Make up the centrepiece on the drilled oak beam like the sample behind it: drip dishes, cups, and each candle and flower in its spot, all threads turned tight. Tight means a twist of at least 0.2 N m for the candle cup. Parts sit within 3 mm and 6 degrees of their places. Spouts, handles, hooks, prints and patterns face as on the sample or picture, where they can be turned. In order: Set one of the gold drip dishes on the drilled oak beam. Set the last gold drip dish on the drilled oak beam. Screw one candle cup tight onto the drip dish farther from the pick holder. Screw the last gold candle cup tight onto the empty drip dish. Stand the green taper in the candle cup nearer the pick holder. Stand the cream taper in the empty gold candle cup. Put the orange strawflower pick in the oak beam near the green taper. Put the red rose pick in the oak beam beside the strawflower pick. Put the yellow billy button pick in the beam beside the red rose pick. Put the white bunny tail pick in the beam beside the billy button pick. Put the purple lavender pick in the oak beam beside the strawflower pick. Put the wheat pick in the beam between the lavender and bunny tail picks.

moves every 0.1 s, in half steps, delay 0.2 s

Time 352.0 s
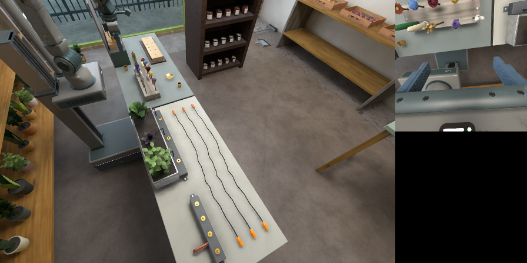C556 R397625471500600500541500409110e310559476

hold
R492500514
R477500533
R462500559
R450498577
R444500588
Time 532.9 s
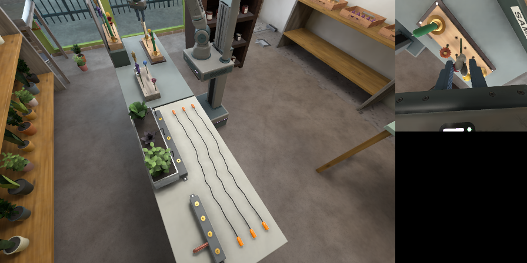C556 R392648608500600500401500517027e473568580

R475502564
R482502545
R491500523
R498500508
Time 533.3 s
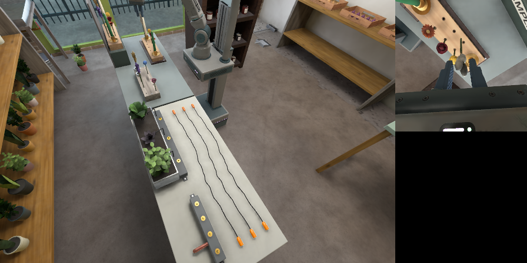C556 R387648623500600500401500517027e465572586

hold
hold
hold
hold
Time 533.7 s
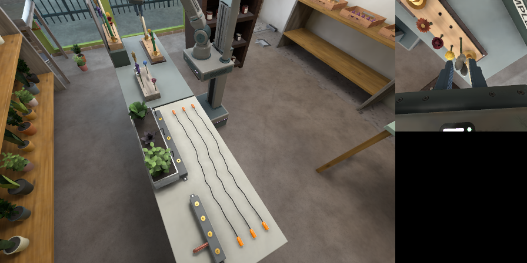C556 R387648624500600500401500517027e465572586

R499500497
hold
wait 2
R504510505
R506522509
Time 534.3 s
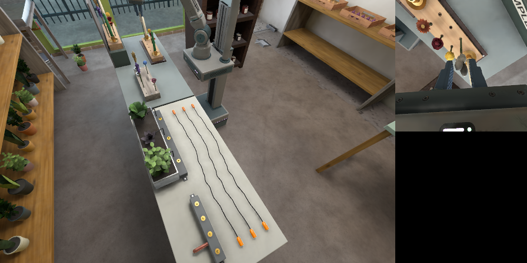C556 R387648623500600500401500517027e465572586

R505528508
R502528504
R500528500
R500528500
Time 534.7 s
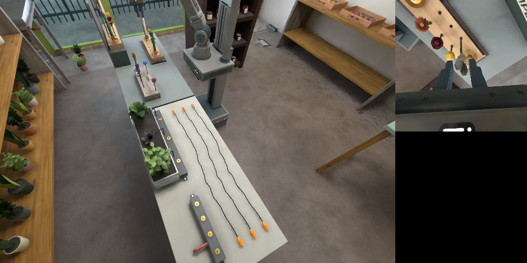C556 R388652625500600500401500517027e464573587

R500530500
R500532500
R500530500
R502528501
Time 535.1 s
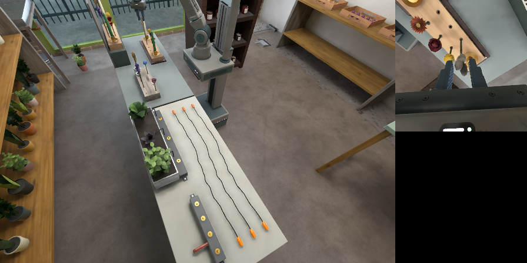C556 R388659625500600500401500517027e463574587

R502518501
R500506500
hold
hold
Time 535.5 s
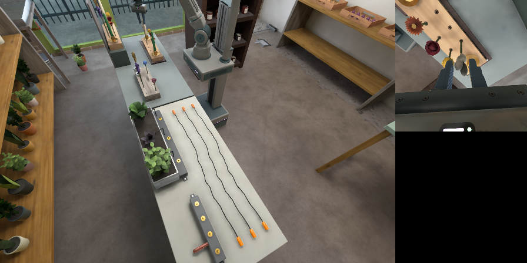C556 R388663625500600500401500517027e462574587

R500500500500500500514
hold
hold
hold
hold
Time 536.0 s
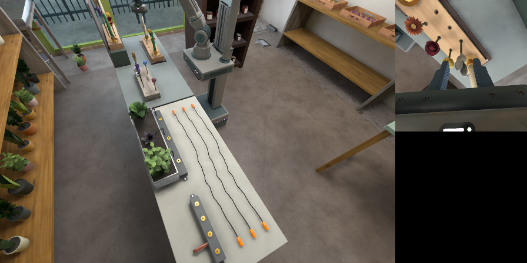C556 R388663625500600500401500517041e462575587

hold
R500476500
R501454498
R503450488
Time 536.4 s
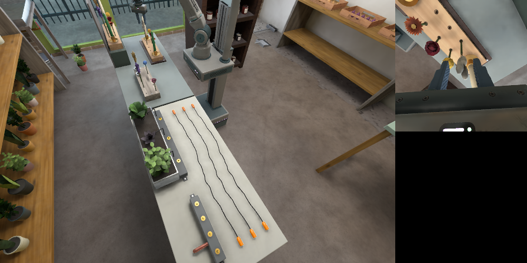C556 R388660625500600500401500517041e462574587

R506464471
R510476441
R519482411
R525488391
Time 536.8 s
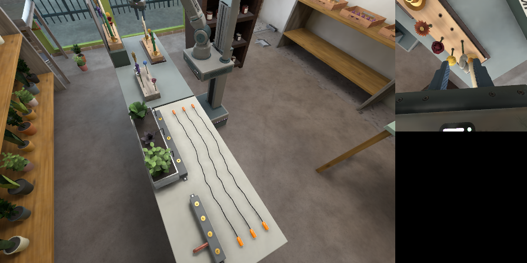C556 R389654619500600500401500517041e467571584

R525490386
R523492385
R523494385
R521496384
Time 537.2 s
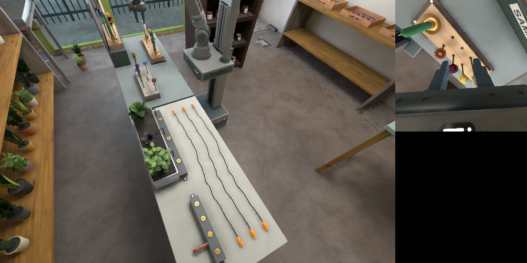C556 R393651596499600500401500517041e476566577

R521496384500502500500
R520498383500518500500
R520500383500538500500
R520502383498552499500
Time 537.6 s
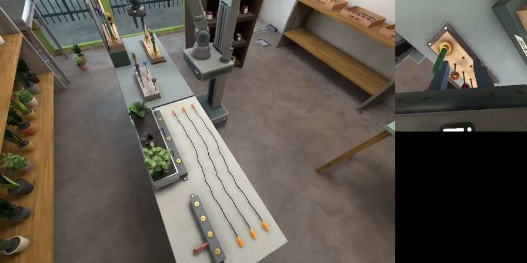C556 R398651572500600500402499521041e481564571

R521504384498558499500
R523504385500560500500
R526504385500560500500
R529500387499562502500
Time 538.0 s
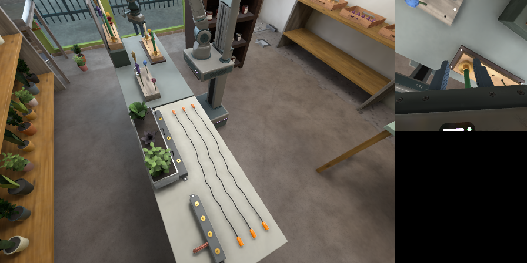C556 R402651548500600500418500557041e483564565

R531496388499562502500
R534494387500562500500
R532494386498562499500
R528494386497562501500
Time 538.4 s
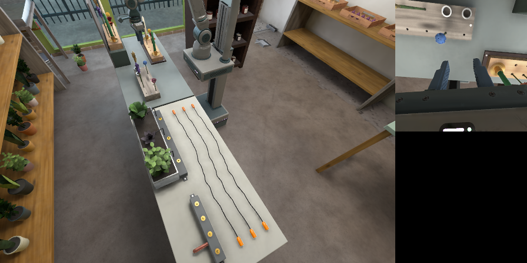C556 R409651522500600501454499589041e484565559

R523494385499560502500
R515496383500560500500
R506502382500560500500e481526432
R494506391498550499500
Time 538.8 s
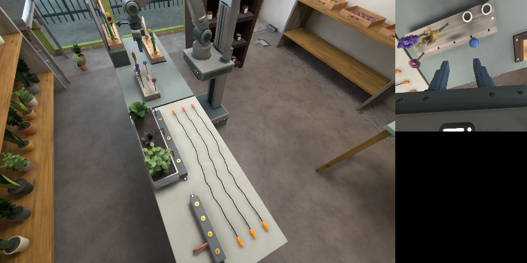C556 R413650501500600500489499599041e482567550

R485508402499534502500
R480508429499518502500
R483506455
R491502480498502499500
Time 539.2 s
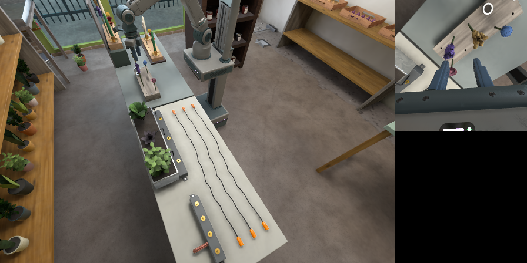C556 R410651480500600501516499599041e476574537

R497500493
hold
hold
hold
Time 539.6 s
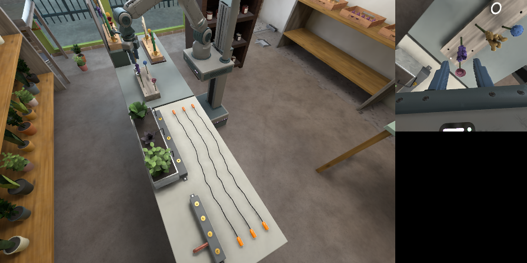C556 R409651478500600500517500599041e474576535

hold
R499500502
hold
R499500502
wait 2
R499514502500500500497
R499530502500500500496
R499538502
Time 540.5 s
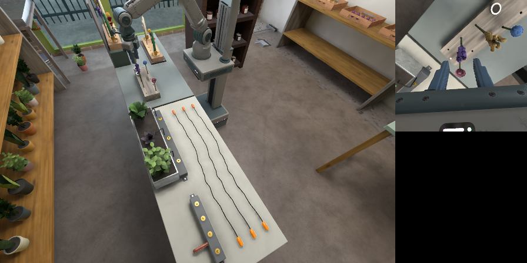C556 R409653479500600500517500599037e474576535

R500534500500500500497
R502528501
R500522500
R500512500
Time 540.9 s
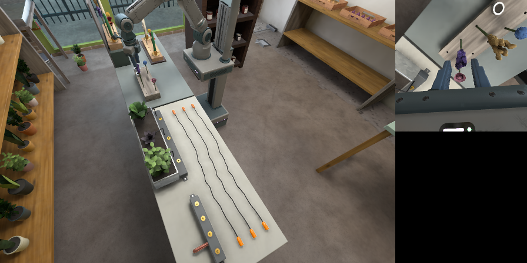C556 R409660479500600500517500599034e473577534

hold
R500500500
R500500500500500500497
hold
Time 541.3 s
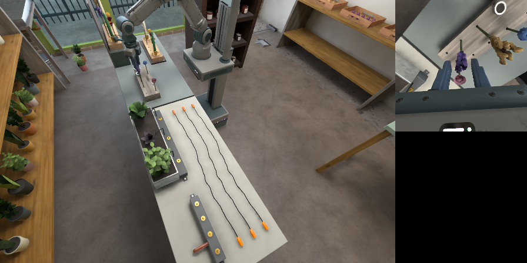C556 R409661479500600500517500599034e473577533

R500500500500500500497
hold
hold
hold
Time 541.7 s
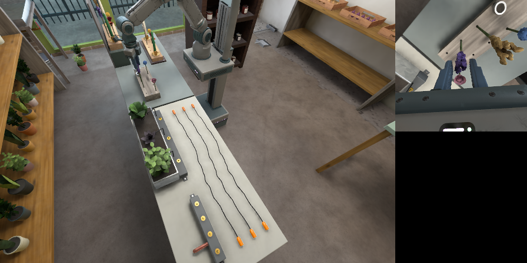C556 R409661479500600500517500599029e473577533

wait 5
R500474500
R500448500
R499430502
R501430505
R508440521
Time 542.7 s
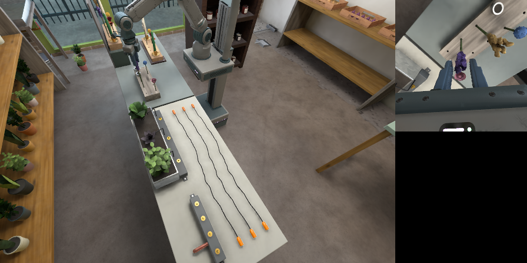C556 R409651479500600500517500599029e474576535

R516456543
R526474572
R533486595
R535494608
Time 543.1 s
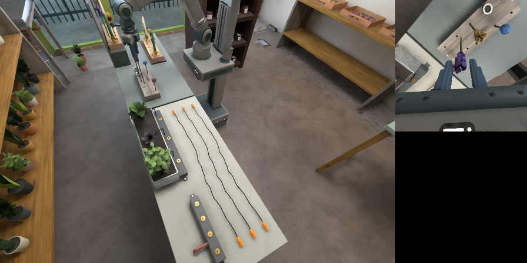C556 R412643487500600500517500599029e479571542

R530498612
R520502613
R512502615
R500502615
